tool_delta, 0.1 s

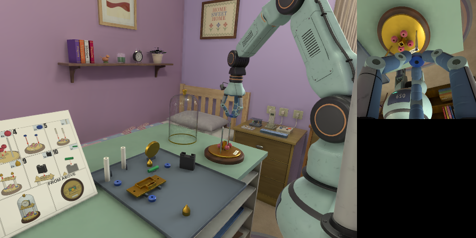R 262 251 1002, -1 100 0, 100 1 -2, 20, tips 0 -17 147, 16 9 146, -16 9 147. Base. Camera 1298, 1 27 96, 100 -3 0

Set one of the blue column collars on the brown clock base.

R504497517500500500485t500506498i493497497m509494496 B500500500
